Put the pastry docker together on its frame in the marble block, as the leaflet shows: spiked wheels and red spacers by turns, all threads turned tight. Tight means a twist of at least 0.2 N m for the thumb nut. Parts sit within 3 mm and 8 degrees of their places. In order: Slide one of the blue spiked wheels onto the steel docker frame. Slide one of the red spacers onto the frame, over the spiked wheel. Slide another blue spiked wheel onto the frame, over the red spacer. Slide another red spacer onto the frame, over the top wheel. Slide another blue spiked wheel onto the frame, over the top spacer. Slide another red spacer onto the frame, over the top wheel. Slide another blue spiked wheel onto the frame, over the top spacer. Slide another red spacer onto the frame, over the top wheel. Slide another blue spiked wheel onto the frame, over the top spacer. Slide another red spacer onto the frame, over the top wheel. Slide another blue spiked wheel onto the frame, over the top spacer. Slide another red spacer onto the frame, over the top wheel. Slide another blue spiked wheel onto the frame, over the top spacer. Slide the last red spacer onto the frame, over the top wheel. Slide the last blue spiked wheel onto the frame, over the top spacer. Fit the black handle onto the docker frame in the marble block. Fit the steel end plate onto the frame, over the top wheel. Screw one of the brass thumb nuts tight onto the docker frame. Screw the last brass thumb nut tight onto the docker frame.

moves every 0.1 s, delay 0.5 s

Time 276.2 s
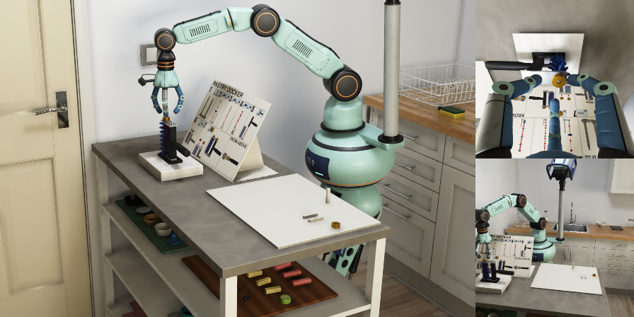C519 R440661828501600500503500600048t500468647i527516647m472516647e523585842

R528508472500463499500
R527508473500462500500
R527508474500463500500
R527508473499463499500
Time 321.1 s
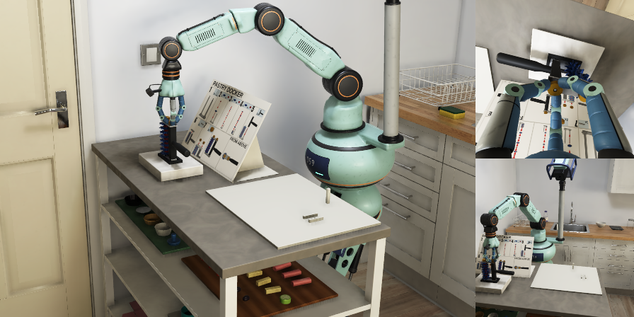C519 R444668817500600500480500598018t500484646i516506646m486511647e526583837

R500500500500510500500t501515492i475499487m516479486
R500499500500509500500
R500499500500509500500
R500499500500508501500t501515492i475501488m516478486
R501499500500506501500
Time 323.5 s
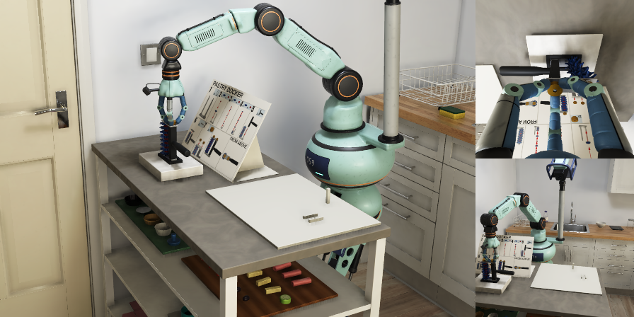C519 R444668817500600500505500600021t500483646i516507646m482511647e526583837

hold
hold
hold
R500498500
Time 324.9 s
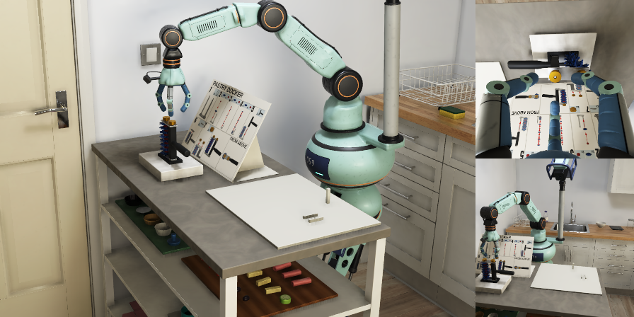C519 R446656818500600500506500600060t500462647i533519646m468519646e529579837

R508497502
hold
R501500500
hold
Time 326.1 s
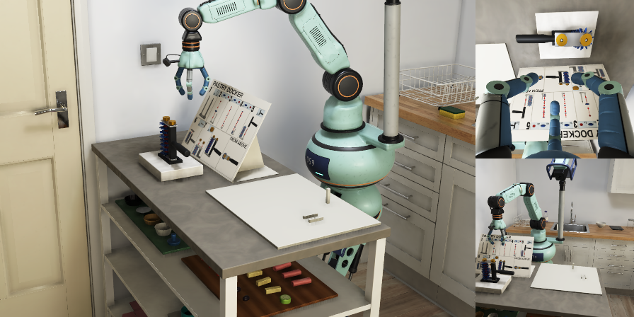C519 R461644821500600500506500600060t500462647i533519646m468519646e544565841

hold
hold
hold
hold
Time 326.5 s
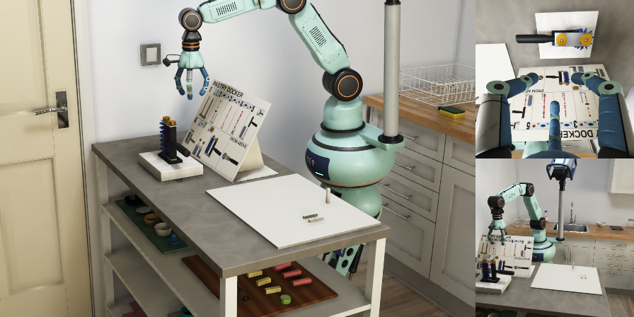C519 R461644821500600500506500600060t500462647i533519646m468519646e544565841

done
